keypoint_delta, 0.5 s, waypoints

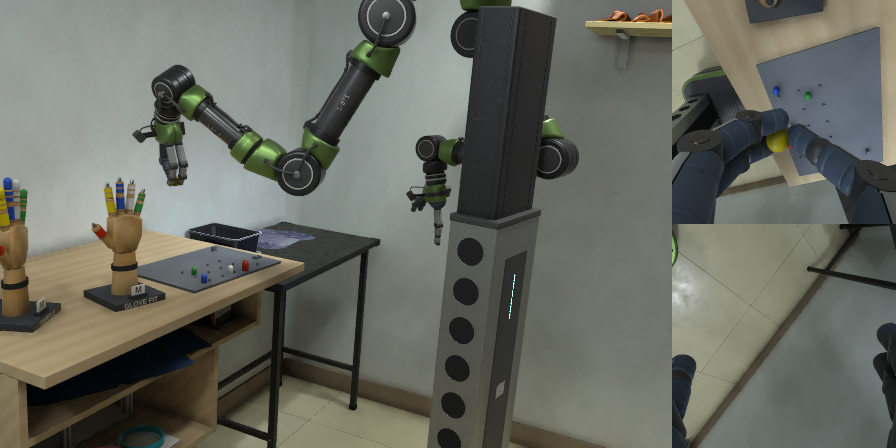R 298 419 1942, -4 87 49, -34 -48 81, 126, tips 0 -75 146, 12 74 147, -12 74 147. L -375 276 1606, 12 99 6, -59 2 80, 3, tips 0 11 145, 12 -5 146, -12 -13 146. Base. Camera 552, 1 22 98, 100 -7 0

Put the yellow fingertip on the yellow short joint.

R500500500i500500500m500500500 L387435379513498502511497512t500494498i500501499m500509496 B500500500
